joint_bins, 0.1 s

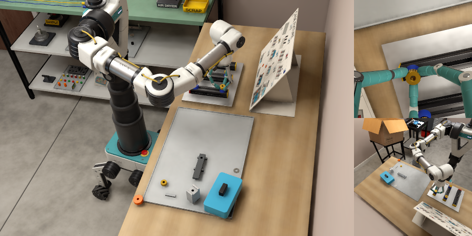R joints 80 17 -76 85 -102 99 100, 517 49 70, -1 0 -100, -82 57 1, 18, tips 0 -15 199, 14 6 199, -13 9 199. Torso joints 357. Base. Camera 1021 -1274 1375, -34 60 -72, 91 40 -9

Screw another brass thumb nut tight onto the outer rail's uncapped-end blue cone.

128 128 128 129 127 128 135 35 128 128 128 128 128 128 128 128 128 128 128 128 128
